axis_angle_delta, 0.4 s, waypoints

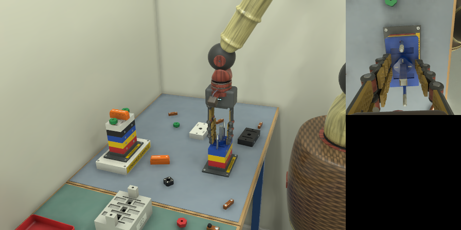R 424 8 109, 0 -1 -100, -100 10 0, 42. Camera 244 1006 705, 29 -84 -45, -95 -30 -5

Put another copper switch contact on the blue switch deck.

position: -0.2 0.5 6.1; rotation: -0.14 0.00 0.99 0.5; gripper: 5.2
